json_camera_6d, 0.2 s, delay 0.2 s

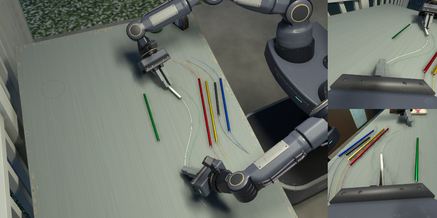R 13 -95 1535, 52 85 6, -79 50 -36, 8. L 71 194 1314, -66 -10 75, 62 -64 46, 0. Camera 1196, -2 -60 -80
{"right": {"position": [0.013, -0.095, 1.535], "rotation": [0.340, -0.137, -0.930, -0.786, 0.502, -0.361], "gripper": 0.008}, "left": {"position": [0.071, 0.194, 1.314], "rotation": [-0.434, -0.764, -0.477, 0.618, -0.638, 0.459], "gripper": 0.000}}

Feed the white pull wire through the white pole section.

{"right": {"position": [0.014, -0.095, 1.535], "rotation": [0.339, -0.138, -0.931, -0.785, 0.503, -0.361], "gripper": 0.006}, "left": {"position": [0.071, 0.196, 1.317], "rotation": [-0.434, -0.765, -0.476, 0.619, -0.637, 0.459], "gripper": 0.004}}
